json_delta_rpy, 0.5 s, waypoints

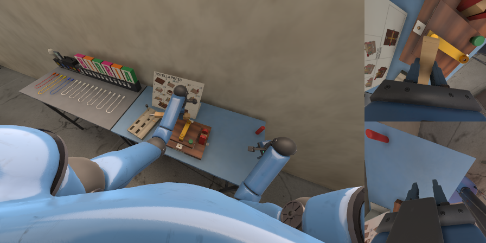R 380 -384 197, 21 -11 -97, -95 -27 -17, 38. L 580 96 177, 0 1 -100, -99 -11 0, 29. Base. Camera 97 8 870, 53 9 -84, 16 -99 0

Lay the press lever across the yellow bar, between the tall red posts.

{"right": {"position": {"x": 1.3, "y": 1.5, "z": 0.1}, "rotation": {"roll": -0.1, "pitch": 0.1, "yaw": 0.0}}, "left": {"position": {"x": 1.1, "y": 1.5, "z": -0.4}, "rotation": {"roll": 0.0, "pitch": 0.1, "yaw": 0.0}, "grip": 0.00}, "base": {"forward": -44.6, "left": -32.3, "turn_left": -3.6}}
